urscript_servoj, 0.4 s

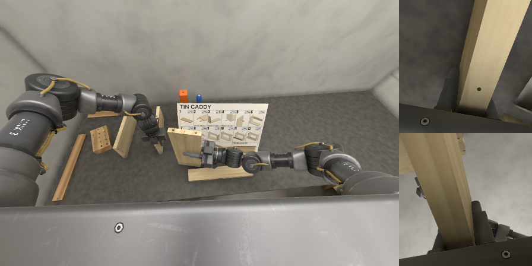R joints 40 30 -101 96 19 18 42, 395 46 167, 17 98 1, -98 17 0, 18. L joints 78 22 -121 87 -54 -9 -21, 495 206 55, 0 0 -100, 7 -100 0, 18. Torso joints 863. Base. Camera 118 -3 764, 53 -2 -85, -3 -100 0
servoj([0.7047, 0.5268, -1.7681, 1.6817, 0.3364, 0.3115, 0.7341]) # right
rq_move(214) # right
servoj([1.3648, 0.3914, -2.1115, 1.5267, -0.9399, -0.1641, -0.3710]) # left
rq_move(214) # left
set_torso([0.863])
set_base([0.000, 0.000, 0.0000])

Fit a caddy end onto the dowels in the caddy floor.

servoj([0.7061, 0.5246, -1.7696, 1.6817, 0.3311, 0.3049, 0.7363]) # right
rq_move(254) # right
servoj([1.4134, 0.4299, -2.0863, 1.6012, -0.9659, -0.1438, -0.3571]) # left
rq_move(255) # left
set_base([0.000, 0.000, -0.0001])
